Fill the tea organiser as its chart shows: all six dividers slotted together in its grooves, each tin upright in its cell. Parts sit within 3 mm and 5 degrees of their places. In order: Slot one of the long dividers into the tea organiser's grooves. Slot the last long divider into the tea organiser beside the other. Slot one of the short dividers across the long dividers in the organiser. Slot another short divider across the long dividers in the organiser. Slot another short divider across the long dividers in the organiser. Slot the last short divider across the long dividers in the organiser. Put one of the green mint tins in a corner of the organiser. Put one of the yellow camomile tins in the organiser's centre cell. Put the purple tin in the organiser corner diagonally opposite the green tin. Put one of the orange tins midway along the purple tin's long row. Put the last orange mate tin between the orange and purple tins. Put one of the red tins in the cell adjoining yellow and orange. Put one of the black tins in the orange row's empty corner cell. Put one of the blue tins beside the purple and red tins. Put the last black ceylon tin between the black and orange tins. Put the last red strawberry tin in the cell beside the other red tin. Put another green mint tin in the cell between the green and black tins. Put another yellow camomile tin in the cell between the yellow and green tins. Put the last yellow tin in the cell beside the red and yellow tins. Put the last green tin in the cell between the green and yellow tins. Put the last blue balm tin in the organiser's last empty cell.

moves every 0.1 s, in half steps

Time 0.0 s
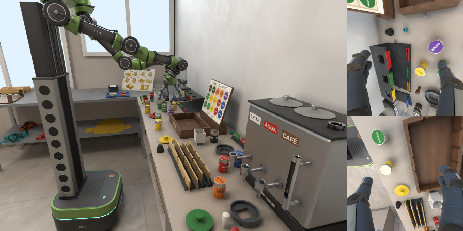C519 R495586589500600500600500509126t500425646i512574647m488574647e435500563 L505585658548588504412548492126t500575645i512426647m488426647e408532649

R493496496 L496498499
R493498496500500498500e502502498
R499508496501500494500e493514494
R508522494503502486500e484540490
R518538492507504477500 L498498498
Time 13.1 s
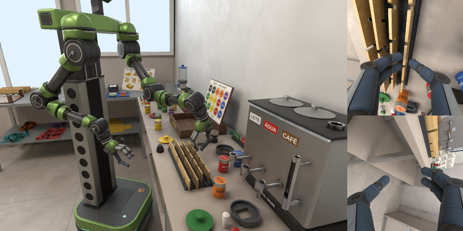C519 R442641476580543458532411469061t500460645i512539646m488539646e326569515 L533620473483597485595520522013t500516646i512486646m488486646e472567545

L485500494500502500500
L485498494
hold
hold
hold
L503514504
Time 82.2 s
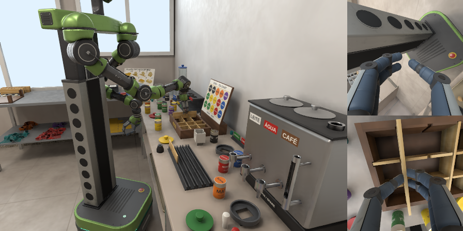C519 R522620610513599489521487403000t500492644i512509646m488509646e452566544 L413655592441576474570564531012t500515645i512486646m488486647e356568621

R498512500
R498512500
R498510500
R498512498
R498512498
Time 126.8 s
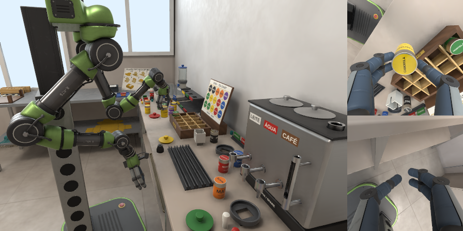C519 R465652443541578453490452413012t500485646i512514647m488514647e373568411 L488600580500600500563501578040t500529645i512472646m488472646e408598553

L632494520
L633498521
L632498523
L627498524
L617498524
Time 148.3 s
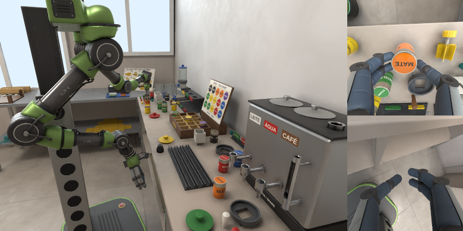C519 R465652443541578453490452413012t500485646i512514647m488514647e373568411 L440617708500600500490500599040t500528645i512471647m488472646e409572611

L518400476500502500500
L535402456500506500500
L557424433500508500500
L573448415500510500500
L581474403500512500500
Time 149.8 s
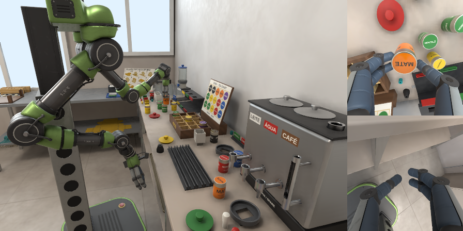C519 R465652443541578453490452413012t500485646i512514647m488514647e373568411 L487600654500600500514500599040t500528645i512471647m488472646e426582586

L585498401498512499500
L585498401500512500500
L585498401500512500500
L583498400500512500500
L583498400498512499500
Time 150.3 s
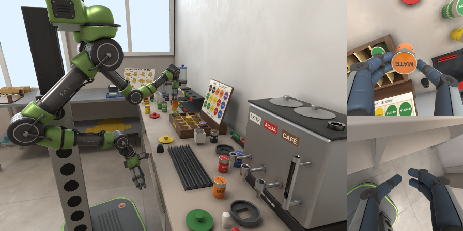C519 R465652443541578453490452413012t500485646i512514647m488514647e373568411 L506600632499600501523500597040t500528645i512471647m488472646e433581578

L585498401498514499500
L585498401498514499500
L584498403500514500500
L584498403500512500500
L582498402500512500500
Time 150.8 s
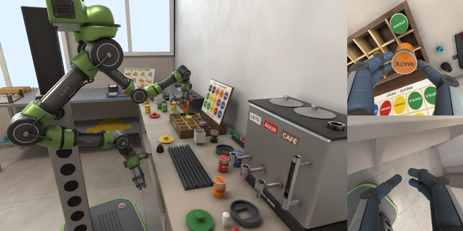C519 R465652443541578453490452413012t500485646i512514647m488514647e373568411 L525600611499600500532500595040t500528645i512471647m488472646e443576569

L582498402500512497500
L579498406500512497500
L572498416500510500500
L557498433500508500500
L541498451500506500500
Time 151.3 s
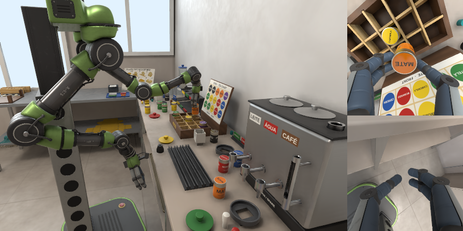C519 R465653443541578453490452413012t500485646i512514647m488514647e373568411 L541600593499600500539500592040t500528645i512471647m488472646e452569561

L521498471
hold
hold
hold
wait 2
L498500503
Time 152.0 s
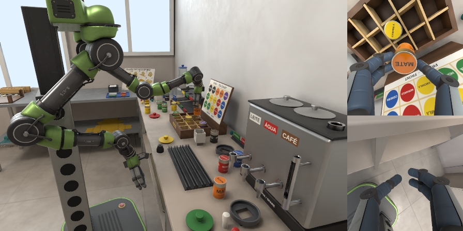C519 R465653443541578453490452413012t500485646i512514647m488514647e373568411 L543600590499600500540500591040t500528645i512471647m488472646e454567560

hold
hold
L496498502
hold
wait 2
L498512499497500500500
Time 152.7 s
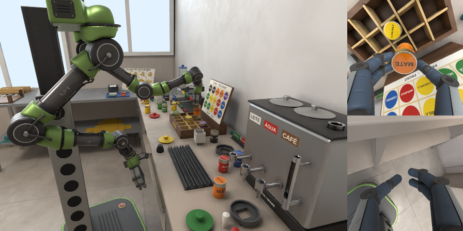C519 R465653443541578453490452413012t500485646i512514647m488514647e373568411 L543600591499600500540500591040t500528645i512471647m488472646e454567560

L500528500496500502500
L500546500
L500558500
L497568500
L497568500
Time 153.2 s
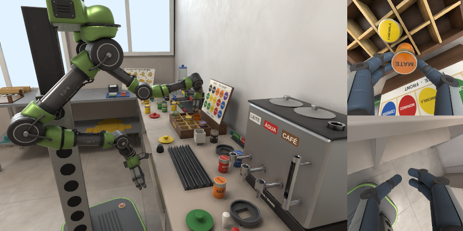C519 R465653443541578453490452413012t500485646i512514647m488514647e373568411 L543612591498600499540502591040t500528645i512471647m488472646e453568560

L497560500
L498548499
L498536499
L498524499t500487497i500514496
hold
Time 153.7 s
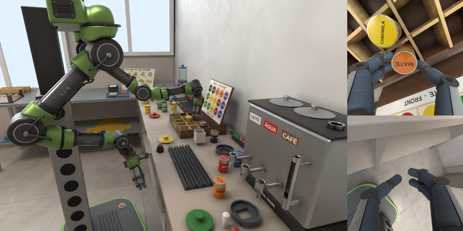C519 R465653443541578453490452413012t500485646i512514647m488514647e373568411 L543621591498600499540502591040t500529645i512471646m488472646e452569560

L497504500
hold
hold
L497502500499500502500t500493499i500507499m500506499
Lt500501500i500501500m500501500
Lt500501500i500499500m500498500
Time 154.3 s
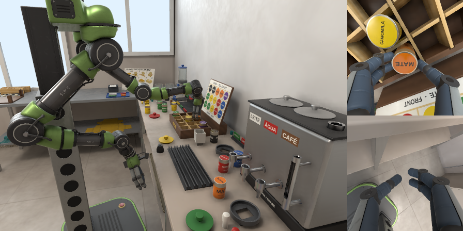C519 R465653443541578453490452413012t500485646i512514647m488514647e373568411 L543622590498600498540502591042t500530645i512471647m488472646e452569560

L497500500t500502500i500497500m500497500
L499498502t500503500i500496500m500496500
L499494502t500508500i500492500m500492500
L498490499t500509500m500492500
L498488499t500506500
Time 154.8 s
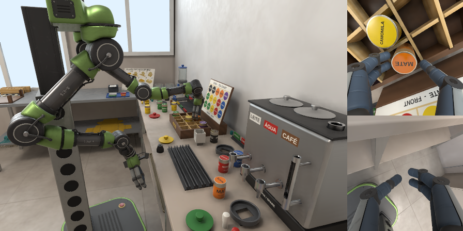C519 R465653443541578453490452413012t500485646i512514647m488514647e373568411 L543621591498600498540503591058t500539645i512463647m488463647e452569560

L498480499
L498470499
L498452489500504500500i500499500
L497440473500510500500
L499444440501520498500
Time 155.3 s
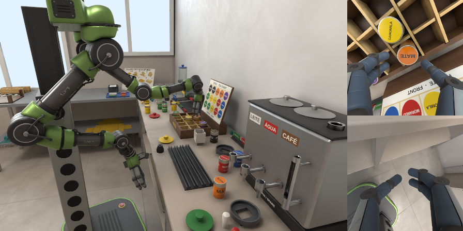C519 R465653443541578453490452413012t500485646i512514647m488514647e373568411 L543613588498600498544502590061t500540645i512462646m488461646e453569559

L498458409501530498500
L500470386500538500500
L500474378500540500500
L500476376498542499500
L498476377498542499500
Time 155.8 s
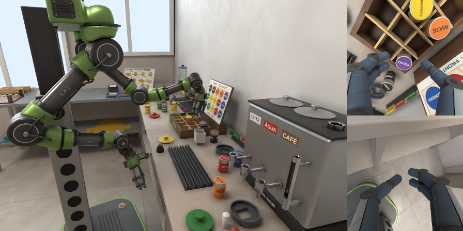C519 R465653443541578453490452413012t500485646i512514647m488514647e373568411 L544606563498600499567502574061t500540645i512461646m488461646e450573550

L498474377498542499500
L498476377500540500500
L498476377500540500500
L498476377498542499500
L498476377498542499500
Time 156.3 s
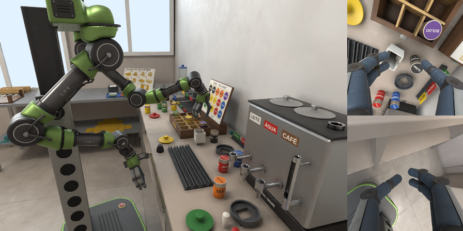C519 R465653443541578453490452413012t500485646i512514647m488514647e373568411 L544601536498600500587501550061t500540645i512461646m488461646e449574539

L498476377498542499500
L498474377500540497500
L498474377498540499500
L498476384498538499500
L497478396498536499500
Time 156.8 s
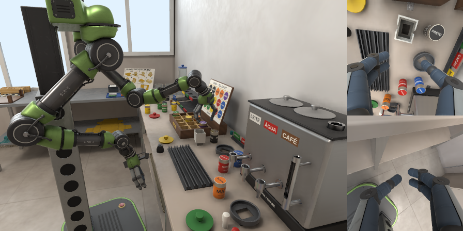C519 R465653443541578453490452413012t500485646i512514647m488514647e373568411 L544596510499600500598501522061t500540645i512461646m488461646e450571529

L498484419498528499500
L498486442498520499500
L499492467
hold
hold
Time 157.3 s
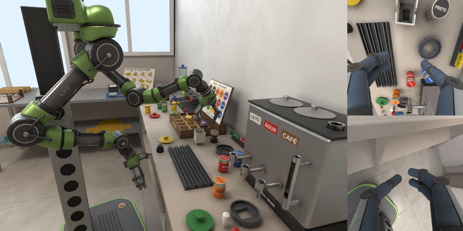C519 R465653443541578453490452413012t500485646i512514647m488514647e373568411 L544594499499600500599501510061t500540645i512461646m488461646e450568524

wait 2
B501499497
B503498486
B506495472
L498500499500502500500 B509493457
B512490446
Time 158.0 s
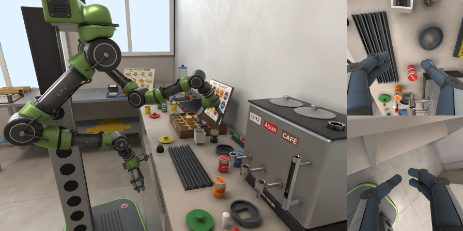C519 R464652437537578450483452414012t500485646i512514647m488514647e370568412 L547594487499600499600501502061t500540645i512461646m488461646e456568519

L500500500 B514488437
B515487431
B516487428
B515487428
B514488432
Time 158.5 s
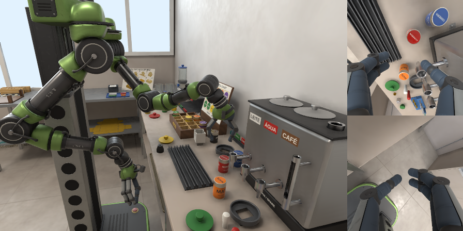C519 R459653417523578442462452421012t500485646i512514647m488514647e361568417 L552594444499600500597501476061t500540645i512461646m488461646e472568498

B513490440
B511492450
B508493463
B505496477
hold
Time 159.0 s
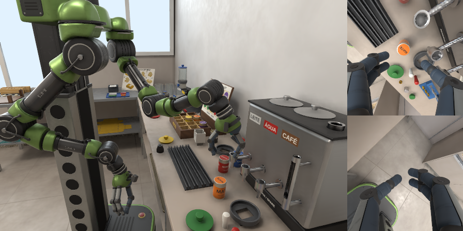C519 R452653405513578439449452428012t500485646i512514647m488514647e356568421 L549594416499600500592501460061t500540645i512461646m488461646e479568483

hold
L498498504 B500500500
L494510499
L491524495
L489546495500500498500
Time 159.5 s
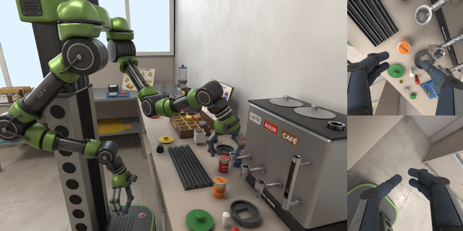C519 R452653405513578439449452429012t500485646i512514647m488514647e356568422 L548596415499600500591501460061t500540645i512461646m488461646e478569483

L490562497
L492572501
L496572501
L496560501
L498546500
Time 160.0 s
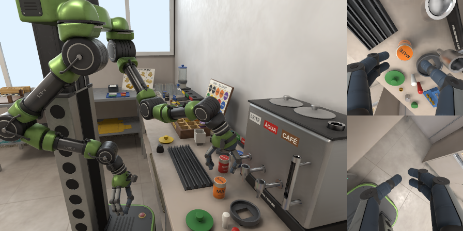C519 R452653405513578439449452429012t500485646i512514647m488514647e356568422 L547610414500600500591500460061t500540645i512461646m488461646e475573485

L498524500
L498510502
hold
hold
hold
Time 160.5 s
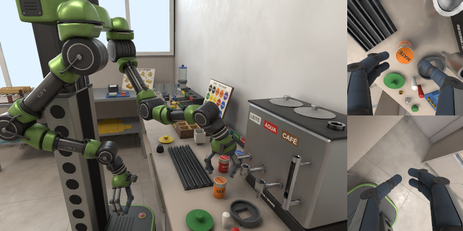C519 R452653405513578439449452429012t500485646i512514647m488514647e356568422 L547614414500600500591500460061t500540645i512461646m488461646e475573486

L498510502
L498522502
L496536501500502500500
L496540501
L498538500
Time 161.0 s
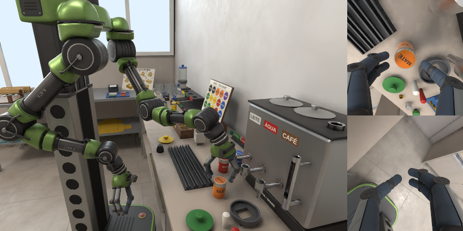C519 R452653405513578439449452429012t500485646i512514647m488514647e356568422 L546620414500600500591500459061t500540645i512461646m488461646e474574486

L498532502
L500520502
hold
hold
hold
L498500502t500496500i500504500m500504500
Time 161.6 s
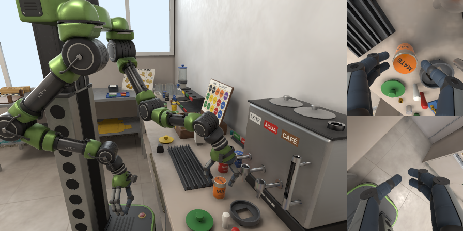C519 R452653405513578439449452429012t500485646i512514647m488514647e356568422 L547624414500600500591500459061t500540645i512462646m488461646e474575486

L498502500t500488500i500512500m500512500
Lt500488500i500512500m500512500
L498502502t500489500i500512500m500512500
L498500502t500498499i500501499m500501499
L498496502t500492497i500505498m500504498
L498480502t500486495i500509497m500509497
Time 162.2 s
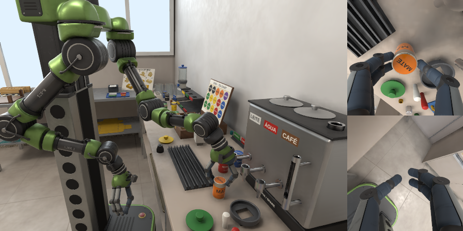C519 R452653405513578439449452429012t500485646i512514647m488514647e356568422 L546624414500600500591500459042t500530645i512471646m488471646e474575486

L500458502t500486496i500510498
L500428502t500486496i500512497m500512497
L499406508500498500500t500487497
L499390528500494500500
L497390554500488500500
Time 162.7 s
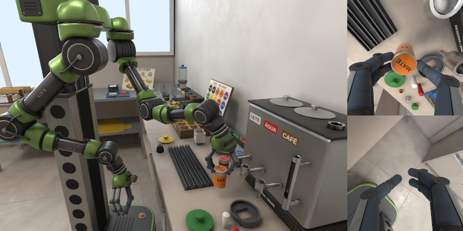C519 R452653405513578439449452429012t500485646i512514647m488514647e356568422 L547609415500600500592500460040t500528644i512471646m488471646e475573486

L497408586500480500500
L496432610500474500500
L498458629500470500500
L497476637502470502500
L497488639502468502500
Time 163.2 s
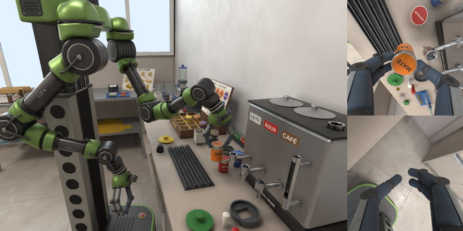C519 R452653405513578439449452429012t500485646i512514647m488514647e356568422 L546595438501600499597499477040t500528645i512471646m488471646e474580495

L499496641502468502500
L499500641502468500500
L499502641502468500500
L499500641500466500500
L497500641500466500500
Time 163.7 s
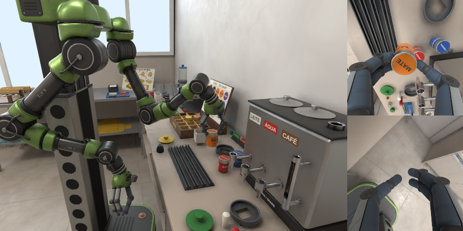C519 R452653405513578439449452429012t500485646i512514647m488514647e356568422 L546595468500600499600500501040t500528645i512471646m488471646e471588508

L497500641502468500500
L497500639502468500500
L499500639502468500500
L499500639500468500500
L497498639500468500500
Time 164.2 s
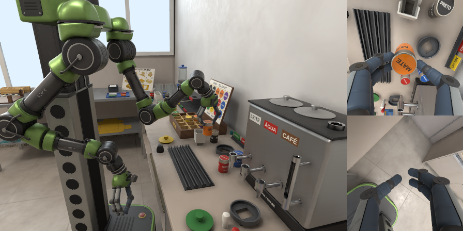C519 R452653405513578439449452429012t500485646i512514647m488514647e356568422 L546595498501600499597500525040t500528645i512471646m488471646e467593521

L497500637502468500500
L497500637502468500500
L497500637502468502500
L497498639500468500500
L499498637502468500500
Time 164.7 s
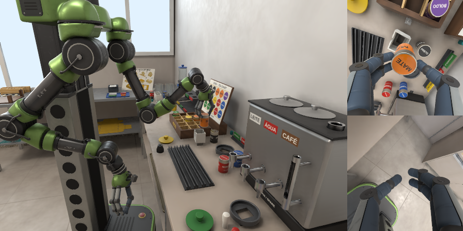C519 R452652405513578439449452429012t500485646i512514647m488514647e356568422 L546595528500600499588500548040t500528645i512471646m488471646e466595531

L499500637502468500500
L497500637502468500500
L497500637500468500500
L497500637500468500500
L498502631502470500500
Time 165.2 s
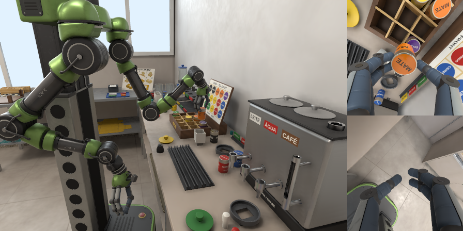C519 R452652405513578439449452429012t500485646i512514647m488514647e356568422 L546595558500600499574501568040t500528645i512471646m488471646e467594540

L497508619502472500500
L497520586502480500500
L498530552502488500500
L497524522502494500500
hold
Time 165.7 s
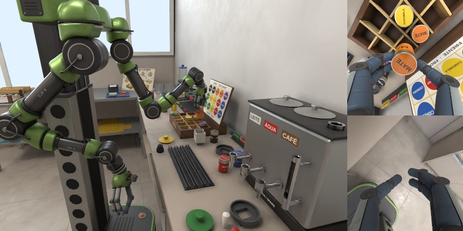C519 R452652405513578439449452429012t500485646i512514647m488514647e356568422 L546600576500600499563501577040t500528645i512471646m488471646e467594546

L498502500
hold
hold
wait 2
L500498496
hold
